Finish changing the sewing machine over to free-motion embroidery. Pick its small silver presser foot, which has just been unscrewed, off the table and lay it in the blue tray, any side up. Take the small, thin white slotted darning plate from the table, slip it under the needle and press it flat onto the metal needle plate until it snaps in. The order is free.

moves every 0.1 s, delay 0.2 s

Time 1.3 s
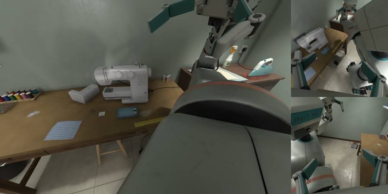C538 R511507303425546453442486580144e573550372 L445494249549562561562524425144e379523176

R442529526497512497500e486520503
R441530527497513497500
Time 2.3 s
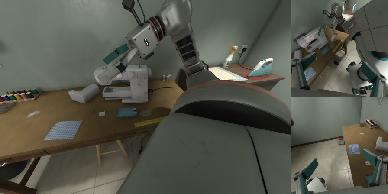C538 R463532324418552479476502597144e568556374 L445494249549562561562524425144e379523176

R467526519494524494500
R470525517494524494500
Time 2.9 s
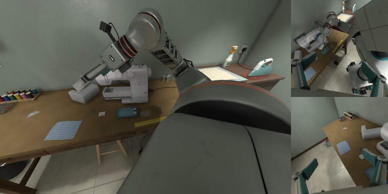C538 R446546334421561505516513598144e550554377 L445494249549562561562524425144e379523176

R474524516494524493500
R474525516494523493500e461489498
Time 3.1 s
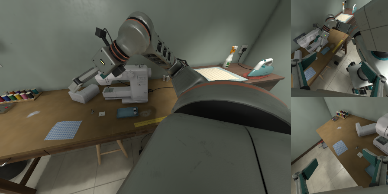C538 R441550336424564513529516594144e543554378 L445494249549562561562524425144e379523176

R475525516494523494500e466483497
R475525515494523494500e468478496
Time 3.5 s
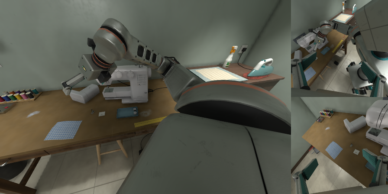C538 R433558342435571527554519582144e530550377 L445494249549562561562524425144e379523176

R475524516493523493500e469473492
R475524516494523494500e469474490
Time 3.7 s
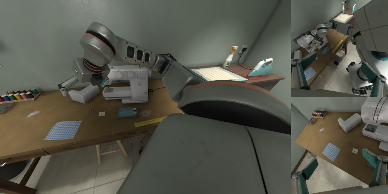C538 R429562344442575532566519573144e525546377 L445494249549562561562524425144e379523176

R475525516494523494500e468475488
R475525515494523494500e466477486
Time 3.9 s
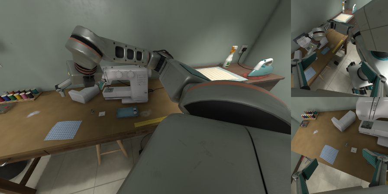C538 R424566347450579536576519563144e519542375 L445494249549562561562524425144e379523176

R475525515493523493500e465478484
R475525514493522493500e466480483
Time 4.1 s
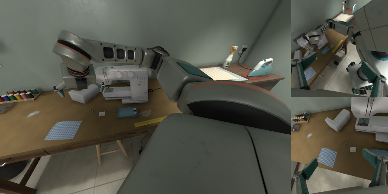C538 R420571349458582540584518551144e514538373 L445494249549562561562524425144e379523176

R475524515493522494500e465484481
R475524514494522494500e463492480
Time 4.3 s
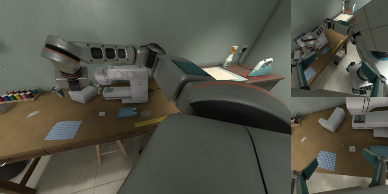C538 R416575352467585541591516539144e508534371 L445494249549562561562524425144e379523176

R475528516494522494500e462497479
R475536518494522494500e462506479
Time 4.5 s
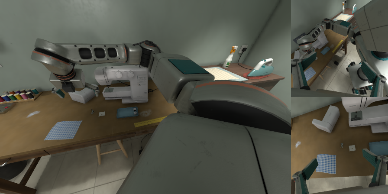C538 R411579354476588542596514526144e502531368 L445494249549562561562524425144e379523176

R478543522495519495500
R483548523496514497500
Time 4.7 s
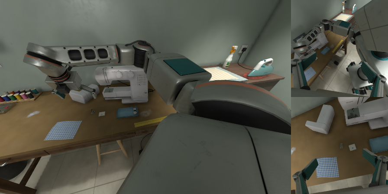C538 R407584357485590541599510513144e496530364 L445494249549562561562524425144e379523176

R489547521498508498500
R494540517
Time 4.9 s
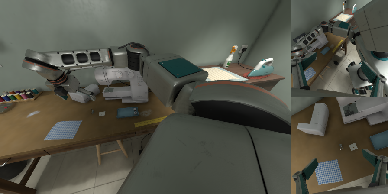C538 R404591360493592539600507501144e490531360 L445494248549562561562524425144e379523176

R497529512500501500500
hold
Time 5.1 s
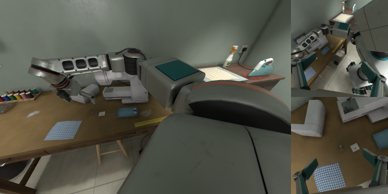C538 R402599364496592538600506496144e487536359 L445494248549562561562524425144e379523176

hold
hold
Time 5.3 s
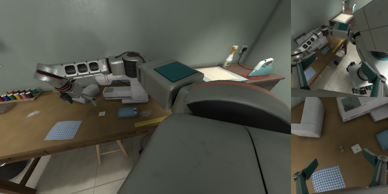C538 R401603366496592538600506496144e486539359 L445494248549562561562524425144e379523176

hold
hold
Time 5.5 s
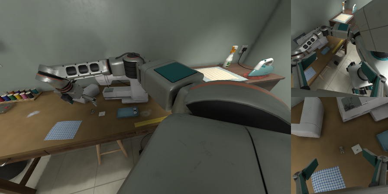C538 R401604366496592538600506496144e486540359 L445494248549562561562524425144e379523176

R502508503500500500461
R504516506500499500460
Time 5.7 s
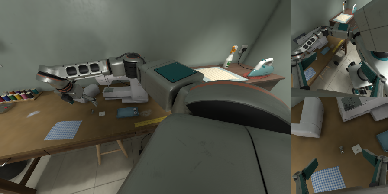C538 R401604366496592538600506496144e486540359 L445494248549562561562524425144e379523176

R505526510500499500460
R505532512500499500460
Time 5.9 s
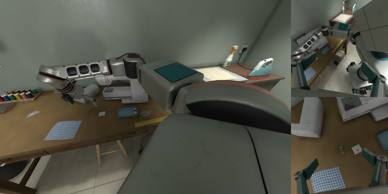C538 R402605366496592538600506496133e486541359 L445494248549562561562524425144e379523176

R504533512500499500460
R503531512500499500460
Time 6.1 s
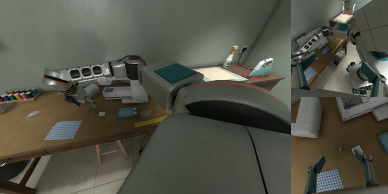C538 R403611369496592538600506497088e488545361 L445494248549562561562524425144e379523176

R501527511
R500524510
